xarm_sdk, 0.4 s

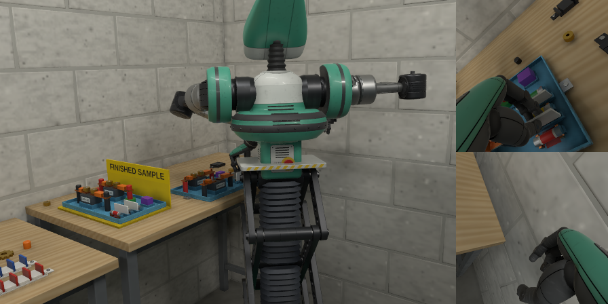R 436 -304 191, 0 0 -100, 100 -1 0, 24, tips 15 20 124, 15 74 126, 7 44 74, -10 40 66, -22 39 59. L 288 105 52, 0 1 -100, -63 -77 -1, 0, tips 15 -39 124, 24 -53 125, 6 -54 125, -10 -43 56, -22 -42 51. Base. Camera -1471 266 502, 98 -6 -20, -7 -100 -3
right.set_servo_cartesian([436.3, -303.7, 191.3, 179.9, -0.1, 89.3])
right.set_gripper_position(215)
right.move_thumb(14.6, 19.5, 124.3)
right.move_index(14.9, 74.0, 125.7)
right.move_middle(6.7, 43.6, 74.2)
right.move_ring(-10.0, 40.4, 66.1)
right.move_little(-21.5, 39.1, 59.5)
left.set_servo_cartesian([288.0, 105.3, 51.8, -179.6, 0.4, -39.4])
left.set_gripper_position(0)
left.move_thumb(15.1, -39.3, 123.7)
left.move_index(24.1, -53.0, 125.3)
left.move_middle(6.2, -54.0, 124.9)
left.move_ring(-9.9, -43.0, 56.2)
left.move_little(-21.9, -42.1, 50.9)
base.move(0.0, 0.0, 0.0)

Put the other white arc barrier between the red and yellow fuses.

right.move_thumb(14.7, 19.7, 124.4)
right.move_index(14.8, 73.8, 125.7)
right.move_middle(6.6, 43.7, 74.4)
right.move_ring(-10.0, 40.1, 65.8)
right.move_little(-20.9, 39.2, 58.9)
left.set_servo_cartesian([287.3, 105.2, 44.9, -179.6, 0.4, -39.4])
left.move_thumb(16.2, -51.4, 119.8)
left.move_index(22.2, -45.8, 122.5)
left.move_middle(6.2, -48.8, 121.7)
left.move_ring(-10.0, -43.2, 56.1)
left.move_little(-21.6, -42.1, 50.7)
